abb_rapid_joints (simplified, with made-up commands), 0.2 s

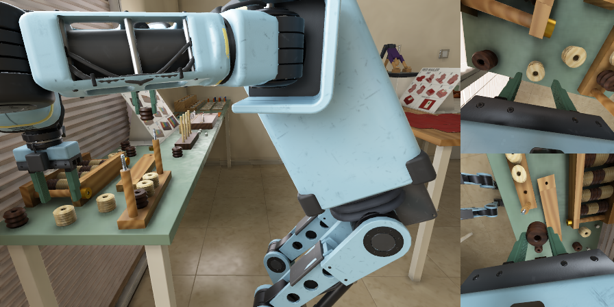R joints 121 12 -82 90 93 -100 -29, 483 0 999, 0 -1 -100, 95 31 0, 39. L joints 117 50 -102 95 -91 78 -26, 532 293 851, -1 0 -100, -95 -31 0, 60. Torso joints 399. Base. Camera -5 670 1109, 30 -90 -32, -95 -30 -5
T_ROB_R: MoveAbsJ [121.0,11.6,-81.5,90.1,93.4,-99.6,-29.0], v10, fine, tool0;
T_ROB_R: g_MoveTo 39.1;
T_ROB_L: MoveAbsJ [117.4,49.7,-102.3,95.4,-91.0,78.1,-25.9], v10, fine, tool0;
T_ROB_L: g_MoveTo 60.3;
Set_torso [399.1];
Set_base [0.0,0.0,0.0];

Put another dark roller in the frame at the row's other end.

T_ROB_R: MoveAbsJ [121.0,5.0,-81.8,90.1,93.8,-98.8,-22.5], v300, fine, tool0;
T_ROB_R: g_MoveTo 29.4;
T_ROB_L: MoveAbsJ [116.8,49.8,-102.3,95.0,-91.5,77.0,-26.3], v30, fine, tool0;
Set_base [0.0,-0.1,0.0];
